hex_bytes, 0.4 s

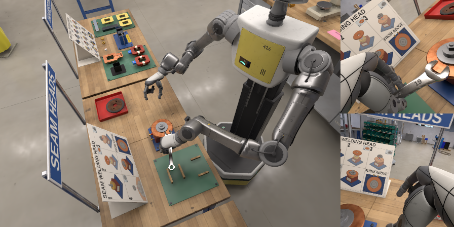R -162 914 814, -6 87 -50, -95 -20 -24, 39, tips 12 13 134, 16 89 135, 7 47 80, -11 44 71. L -70 990 524, 0 100 8, 100 -1 6, 14, tips 16 -33 134, 25 -64 135, 6 -63 135, -11 -65 131. Base. Camera 1121, -5 80 60, 100 7 0

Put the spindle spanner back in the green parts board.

66B8386E867B6C7781A0F800800800800800800800800800800800800642C477BE7FF80362DFFF800800800800800800800800800800800800800800800
